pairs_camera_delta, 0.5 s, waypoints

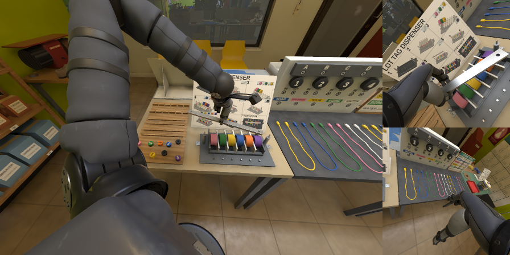R 525 73 176, 0 70 71, 72 -50 49, 96, tips 15 -12 123, 21 106 124, 4 106 125, -13 107 122, -28 104 102. L 139 -32 563, -3 75 66, -43 59 -68, 18, tips 15 -31 123, 23 -64 125, 6 -63 125, -9 -40 59, -20 -37 55. Base. Head 46 45. Camera 541, 0 -70 -71

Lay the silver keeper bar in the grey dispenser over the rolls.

R: position x=+0 y=+0 z=-1 rotation rx=+0.1 ry=-0.1 rz=+0.1 | L: position x=+72 y=+25 z=+3 rotation rx=+2.8 ry=-12.8 rz=-14.6 grip=-15 thumb thumb_x=+4 thumb_y=-34 thumb_z=-16 index index_x=-2 index_y=+19 index_z=-7 middle middle_x=+0 middle_y=+17 middle_z=-8 ring ring_x=+0 ring_y=+0 ring_z=+0 little little_x=+1 little_y=+0 little_z=+0 | base forward=-1 left=+0 turn_left=+0.1 | head pan=-0.1 tilt=+0.0
